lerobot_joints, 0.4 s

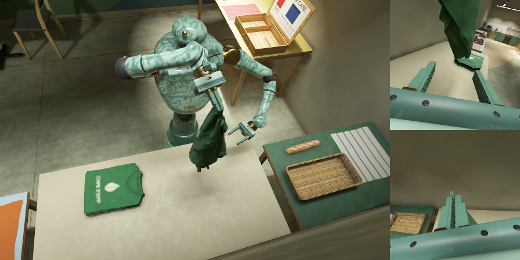R joints 135 22 -87 86 -128 86 33, 526 -38 1660, 88 22 -42, 24 -97 0, 4. L joints 32 64 -67 97 -15 48 -139, 408 196 1127, 33 -94 -9, -94 -33 1, 70. Torso joints 541. Base. Camera 945 -298 2293, -47 20 -86, 27 96 8
{"right_j1.pos": 135.1, "right_j2.pos": 21.7, "right_j3.pos": -87.4, "right_j4.pos": 85.8, "right_j5.pos": -128.0, "right_j6.pos": 85.9, "right_j7.pos": 32.6, "right_grip.pos": 3, "left_j1.pos": 31.9, "left_j2.pos": 64.1, "left_j3.pos": -66.8, "left_j4.pos": 96.5, "left_j5.pos": -14.8, "left_j6.pos": 47.8, "left_j7.pos": -139.4, "left_grip.pos": 64, "t1.pos": 541.3, "forward.pos": 0.0, "left.pos": 0.0, "turn_left.pos": 0.0}

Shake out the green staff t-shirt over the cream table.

{"right_j1.pos": 135.1, "right_j2.pos": 21.8, "right_j3.pos": -87.4, "right_j4.pos": 85.8, "right_j5.pos": -127.9, "right_j6.pos": 85.9, "right_j7.pos": 32.5, "right_grip.pos": 0, "left_j1.pos": 33.2, "left_j2.pos": 62.0, "left_j3.pos": -68.5, "left_j4.pos": 96.1, "left_j5.pos": -15.7, "left_j6.pos": 47.4, "left_j7.pos": -139.0, "left_grip.pos": 60, "t1.pos": 541.4, "forward.pos": -0.1, "left.pos": -0.1, "turn_left.pos": 0.0}
